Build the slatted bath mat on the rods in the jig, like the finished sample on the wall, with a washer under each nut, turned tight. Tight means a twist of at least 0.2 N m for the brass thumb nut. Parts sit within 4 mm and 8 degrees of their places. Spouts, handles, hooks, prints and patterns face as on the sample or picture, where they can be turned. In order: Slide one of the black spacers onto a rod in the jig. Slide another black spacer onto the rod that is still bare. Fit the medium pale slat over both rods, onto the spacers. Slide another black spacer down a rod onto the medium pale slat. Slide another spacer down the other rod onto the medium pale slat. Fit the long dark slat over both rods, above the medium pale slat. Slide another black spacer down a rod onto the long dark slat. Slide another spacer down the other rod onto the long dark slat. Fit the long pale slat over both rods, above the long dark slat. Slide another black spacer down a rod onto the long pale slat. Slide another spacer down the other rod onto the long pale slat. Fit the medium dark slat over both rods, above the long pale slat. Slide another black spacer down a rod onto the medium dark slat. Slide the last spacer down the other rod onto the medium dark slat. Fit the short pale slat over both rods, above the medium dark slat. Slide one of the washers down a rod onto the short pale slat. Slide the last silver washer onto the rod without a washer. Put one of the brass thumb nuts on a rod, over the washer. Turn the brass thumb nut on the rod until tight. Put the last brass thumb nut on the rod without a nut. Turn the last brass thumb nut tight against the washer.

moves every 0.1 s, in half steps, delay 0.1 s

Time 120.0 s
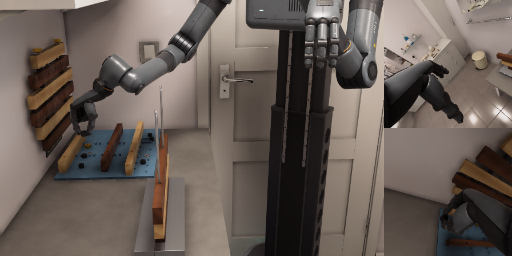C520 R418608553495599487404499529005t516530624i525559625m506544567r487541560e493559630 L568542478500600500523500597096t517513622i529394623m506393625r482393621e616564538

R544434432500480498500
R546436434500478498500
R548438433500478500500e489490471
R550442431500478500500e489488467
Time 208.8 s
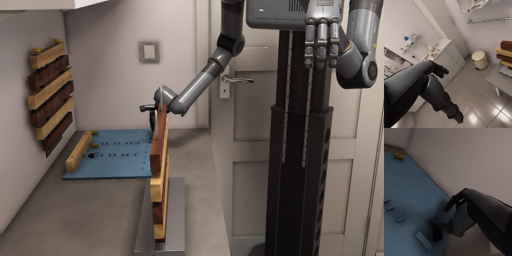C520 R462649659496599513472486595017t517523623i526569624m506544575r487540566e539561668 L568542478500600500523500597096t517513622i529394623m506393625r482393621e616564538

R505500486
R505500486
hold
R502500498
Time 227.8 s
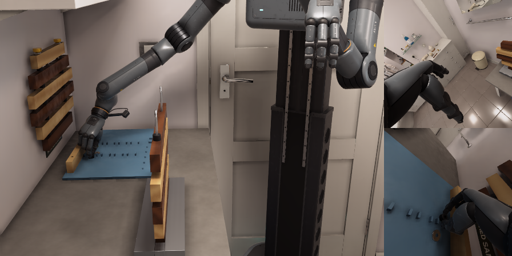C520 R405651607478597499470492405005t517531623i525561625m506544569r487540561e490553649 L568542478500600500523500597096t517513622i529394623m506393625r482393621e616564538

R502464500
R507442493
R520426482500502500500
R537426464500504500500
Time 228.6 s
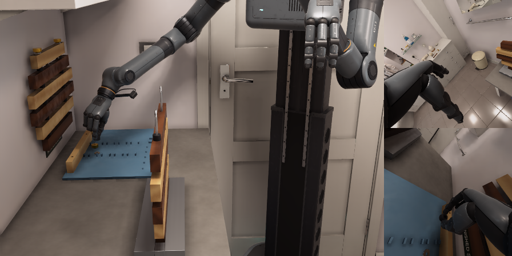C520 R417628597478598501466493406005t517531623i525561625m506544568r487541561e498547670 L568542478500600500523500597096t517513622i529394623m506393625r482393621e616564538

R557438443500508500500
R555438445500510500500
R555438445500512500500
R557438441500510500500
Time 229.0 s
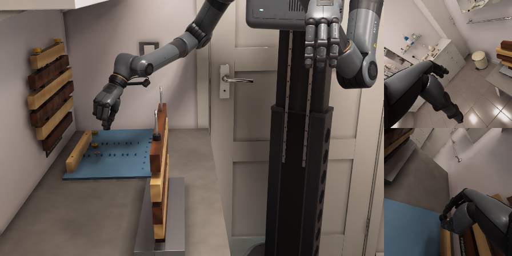C520 R430614584478598502460492409005t517531623i525561625m506544568r487541561e508553670 L568542478500600500523500597096t517513622i529394623m506393625r482393621e616564538

R557438441500510500500
R557438443500512500500
R557436443500510498500
R557436441500510498500
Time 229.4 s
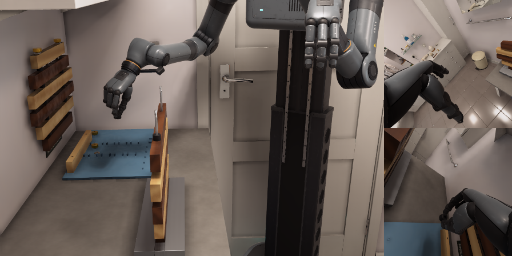C520 R442600571478597503452492413005t517531623i525561625m506544568r487541561e514559664 L568542478500600500523500597096t517513622i529394623m506393625r482393621e616564538

R557438441500510500500
R557438443500510500500
R557438443500510500500
R557438443500510500500
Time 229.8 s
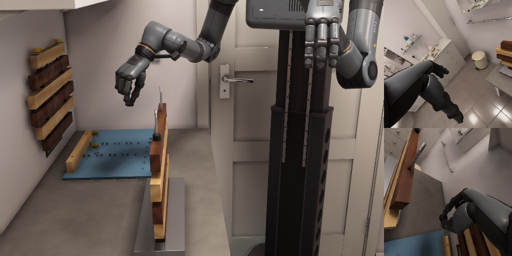C520 R455585558479598505445492417005t517531623i525561625m506544568r487541561e515564654 L568542478500600500523500597096t517513622i529394623m506393625r482393621e616564538

R557438443500508500500
R557438441500508500500
R557438443502508500500
R555442445502508498500
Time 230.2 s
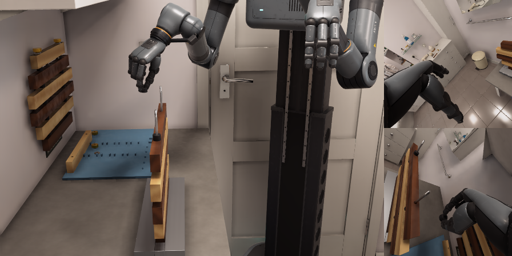C520 R468571546478597506439491421005t517531623i525561625m506544568r487541561e513568639 L568542478500600499523500597096t517513622i529394623m506393625r482393621e616564538

R552452449500506498500
R535478465500504500500
R518502480
R509510493
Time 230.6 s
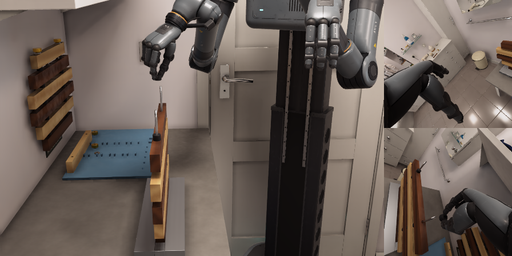C520 R478562535479597508435492424005t517531623i525561625m506544568r487541561e511568623 L568542478500600500523500597096t517513622i529394623m506393625r482393621e616564538

hold
R500502500
hold
hold
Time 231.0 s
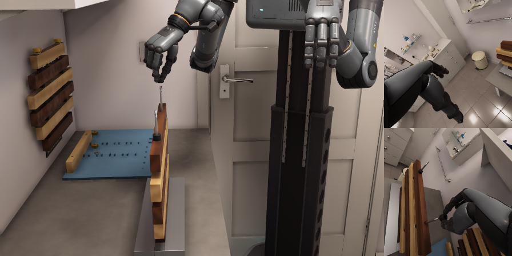C520 R479563534479597508435492424005t517531623i525561625m506544568r487541561e512568623 L568542478500600499523500597096t517513622i529394623m506393625r482393621e616564538

hold
R500508500
R500516500
R500516500
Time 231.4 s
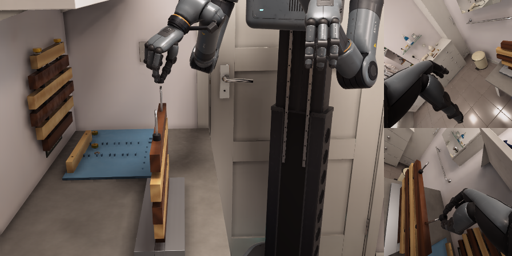C520 R480564534479598508435492424005t517531623i525561625m506544568r487541561e512568623 L568542478500600500523500597096t517513622i529394623m506393625r482393621e616564538

R500514500
hold
R500502500
hold
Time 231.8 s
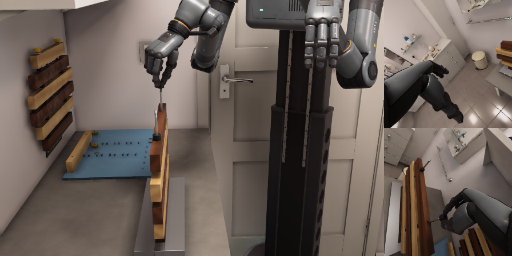C520 R480567534479597508435492424005t517531623i525561625m506544568r487541561e513568625 L568542478500600500523500597096t517513622i529394623m506393625r482393621e616564538

R500500500
R500502500
R500514500498500498500
R500526500495500494500
R498526502491500485500
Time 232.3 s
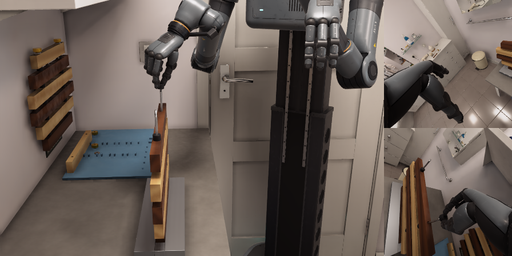C520 R479568534480598507435492424005t517531623i525561625m506544568r487541561e513568626 L568542478500600500523500597096t517513622i529394623m506393625r482393621e616564538

R496522502486500475500
R494518503483500469500
R494516503481500470500
R494516503481500470500e508502521
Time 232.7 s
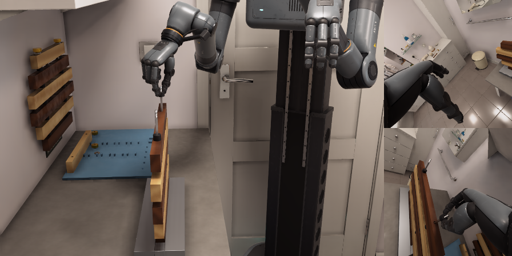C520 R479573534497600498434496425005t516531623i525561625m506544568r487541561e518570629 L568542478500600500523500597096t517513622i529394623m506393625r482393621e616564538

R496518502483500469500e494498527
R496518502483500469500e502500522
R494520503483500471500
R496524502486500475500
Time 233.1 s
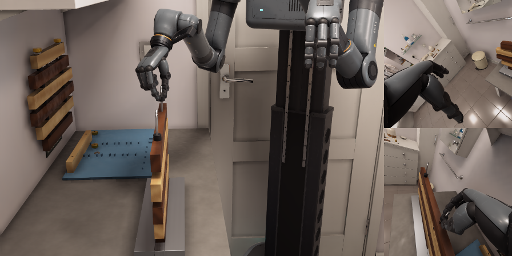C520 R479577534520597485434502425005t516530623i525561625m506544568r487541561e519570634 L568542478500600500523500597096t517513622i529394623m506393625r482393621e616564538

R498526502488500481500t501503499i500496499r500500499e504500518
R500526502t500501500i500499500e498498518
R500524500498500496500t500499500i500501500r500500501
R500516500t500499500i500501500r500500501
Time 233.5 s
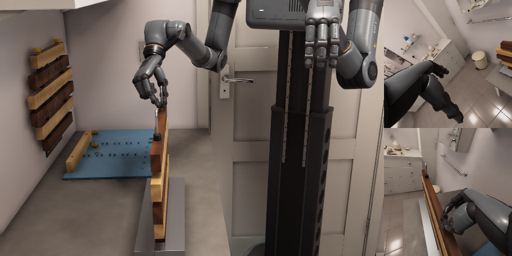C520 R479582534534591477435505424006t516530623i525561625m506544568r487541560e520570637 L568542478500600500523500597096t517513622i529394623m506393625r482393621e616564538

Rt500498500i500502500
Rt500497500i500503500
Rt501494500i501507500m500500501r500500501
Rt501496500m500500504r500499503
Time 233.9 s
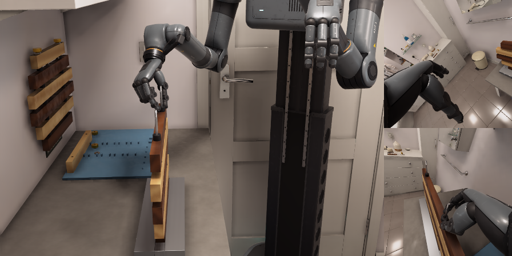C520 R479584534534591476435505424009t516528624i525563625m506544568r487541561e521570637 L568542478500600500523500597096t517513622i529394623m506393625r482393621e616564538

Rm500500505r500499504
Rm500500505r500500504
R498496500r500500503
R494484503m500500502
